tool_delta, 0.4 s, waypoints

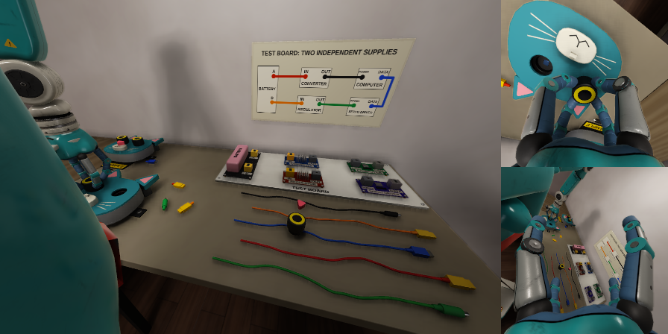R 230 -145 -21, -68 18 71, 74 11 67, 126, tips 0 -73 123, 72 0 123, 0 72 123, -72 0 123. L -385 240 331, -2 100 1, -49 0 -87, 31, tips 0 23 122, 22 0 123, 0 -22 123, -22 0 122. Base. Head 46 31. Camera 308, 0 52 85, 100 0 0

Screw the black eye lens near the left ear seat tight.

R500500500 L499501500499500483505t500503500i503500500m500497500r497500500 B500500500 E501500
